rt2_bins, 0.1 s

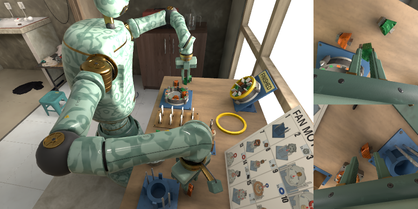R 413 -509 73, 1 0 -100, -73 -68 -1, 34. L 458 106 68, 0 0 -100, 100 -2 1, 18. Base. Camera 357 -752 593, -7 76 -64, 100 4 -7

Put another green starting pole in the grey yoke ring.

0 128 128 128 128 128 128 176 126 120 138 128 128 116 254 128 128 128
